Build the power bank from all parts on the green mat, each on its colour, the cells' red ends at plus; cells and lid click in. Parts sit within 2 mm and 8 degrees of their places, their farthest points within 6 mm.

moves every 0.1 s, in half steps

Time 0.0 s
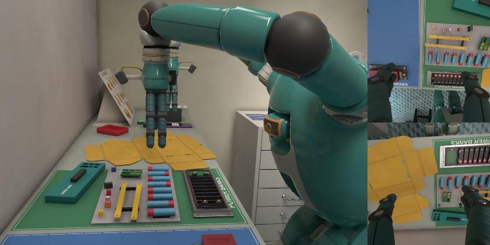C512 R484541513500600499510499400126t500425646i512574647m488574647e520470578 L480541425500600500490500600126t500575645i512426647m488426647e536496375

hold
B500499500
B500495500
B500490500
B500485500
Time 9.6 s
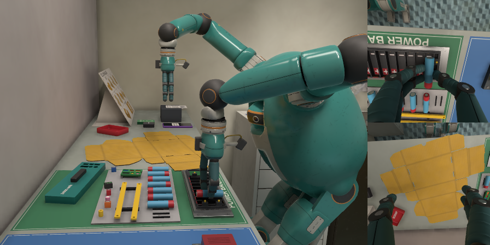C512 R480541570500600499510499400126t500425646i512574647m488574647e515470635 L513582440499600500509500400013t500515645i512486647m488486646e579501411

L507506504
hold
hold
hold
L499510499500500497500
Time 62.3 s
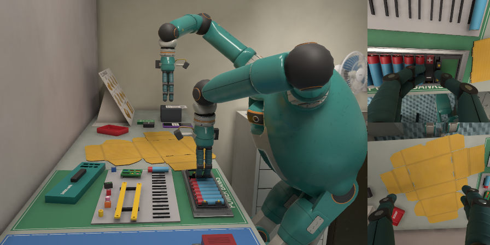C512 R480541570500600499510499400126t500425646i512574647m488574647e515470635 L509584477498599511490489599017t500520645i512485645m488485645e556505415

Li500492503m500493503
Lm500492503
L500506497i500490503m500490503
L501494496i500489504m500489504
L499482499i500489504m500489504
L481480510497500500500i500491503m500491503
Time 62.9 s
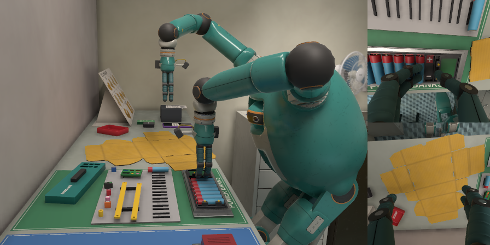C512 R480541570500600499510499400126t500425646i512574647m488574647e515470635 L509582477499599511490489599026t500520645i512477648m488477648e557505415

L457484525i500501499m500500499e450494523
L429492544493500498500i500505498m500505498e413502540
L406496558490500498500i500506498m500506498e390510559
L396500565492500500500e389510572
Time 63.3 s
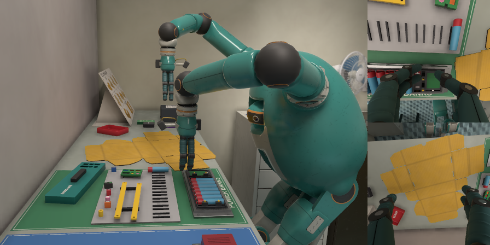C512 R480541570499600499510499400126t500425646i512574647m488574647e515470635 L495580486499600506490494599024t500520645i512479647m488478647e539505423

L402504562492500500500
L424506549493500501500
L452514531494500500500
L477512514
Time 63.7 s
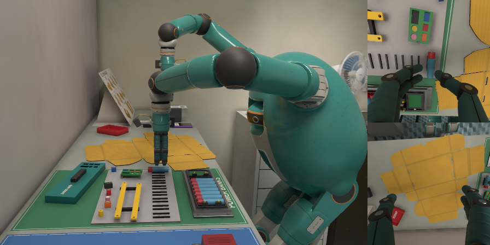C512 R480541570500600499510499400126t500425646i512574647m488574647e515471635 L478581496500600501490499600023t500520645i512480647m488480647e523508437

L493504504
hold
hold
L501516499500500503500
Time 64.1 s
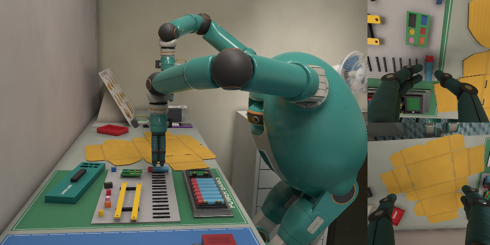C512 R480541570500600499510499400126t500425646i512574647m488574647e515471635 L477582497500600501490499600023t500520645i512480647m488480647e522509438

L501532499
L500530500
L500520500
L500510500
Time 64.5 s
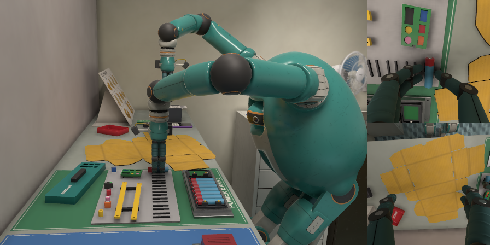C512 R480541570500600499510499400126t500425646i512574647m488574647e515471635 L477588497499600501490499600023t500520645i512480647m488480647e522511438

hold
hold
Lt500496500i500505500m500505500
hold
Lt500495500i500505500m500505500
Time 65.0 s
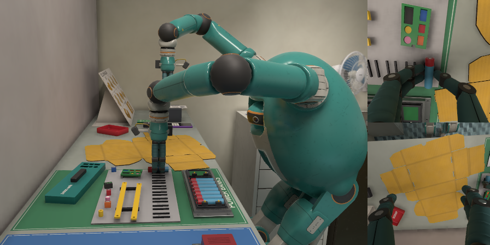C512 R480541570500600499510499400126t500425646i512574647m488574647e515471635 L477588497499600501490499600016t500517645i512484647m488484647e522512438

Lt500495500i500506500m500506500
Lt500501500i500506500m500506500
Lt500498499i500502499m500502499
Lt500494498i500504498m500504498
Lt500490496i500505497m500505497
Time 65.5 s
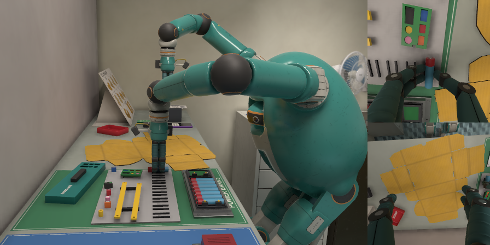C512 R480541570500600499510499400126t500425646i512574647m488574647e515471635 L477588497499600501490499600014t500517646i512486647m488486647e522512438

Lt500490496i500506497
L500492500t500490496i500507497m500507497
L501480499t500491497
L504470499
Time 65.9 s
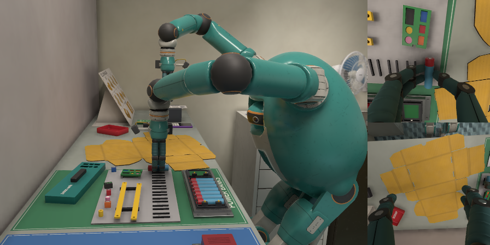C512 R480541570500600499510499400126t500425646i512574647m488574647e515471635 L477586497499600501490499600012t500516645i512486647m488486647e522511438

L514466495497500500500
L540470481490500498500
L566478464484500498500
L578488457482500498500e533474471
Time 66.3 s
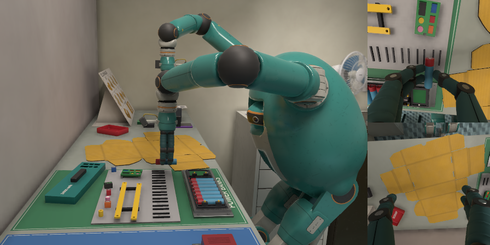C512 R480541570500600499510499400126t500425646i512574647m488574647e515471635 L486580492499600494490506599012t500516645i512486647m488486647e526506434

L584496454480500497500e534476475
L585500456480500497500
L581504457480500497500
L563508467486500497500
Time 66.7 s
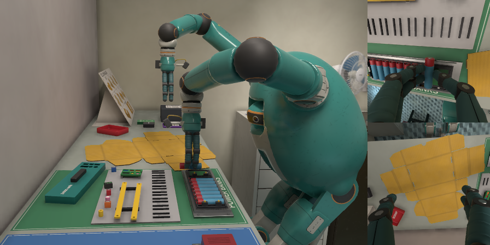C512 R480541570500600499510499400126t500425646i512574647m488574647e515470635 L504580482500598479490521597012t500516645i512486647m488486647e534503428

L543512478492500497500
L520510489494500497500
L506504497
hold
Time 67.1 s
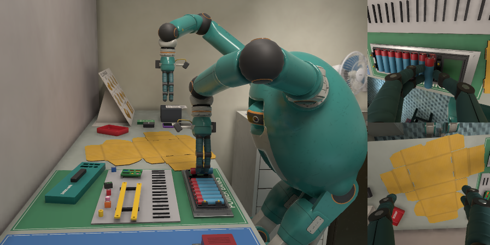C512 R480541570500600499510499400126t500425646i512574647m488574647e515470635 L510581479502597475491525596012t500516645i512486647m488486647e536503427

hold
L499510501
L497518500500498497500
L499514499
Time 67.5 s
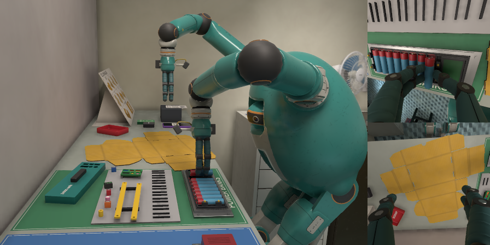C512 R480541570500600499510499400126t500425646i512574647m488574647e515470635 L509583479503597475490526596012t500516645i512486647m488486647e535505427

L500504500
hold
hold
L500502500t500493497i500505498m500505498
Lt500498499i500502499m500502499
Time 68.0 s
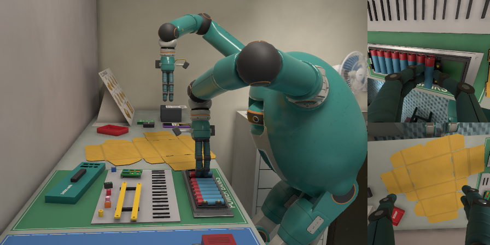C512 R480541570500600499510499400126t500425646i512574647m488574647e515470635 L509584479503597475490526596012t500516645i512486647m488486647e534505427

L500504500t500501500i500499500m500499500
L500500500501500501500t500502500i500498500m500498500
L500490500511500503500t500503500i500497500m500497500
L500480500523500503500i500496500m500496500
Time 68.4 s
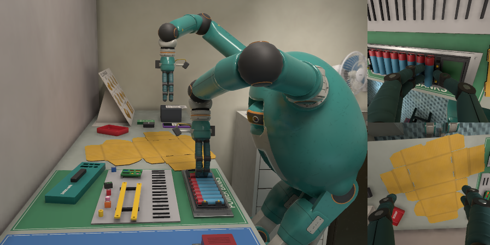C512 R480541570500600499510499400126t500425646i512574647m488574647e515470635 L509584479502598478490522597016t500518645i512484647m488484647e536505426

L501482504531500503500i500497500m500497500
L500486511534500503500t500501500
L498490513531500503500
L498496510527500505500
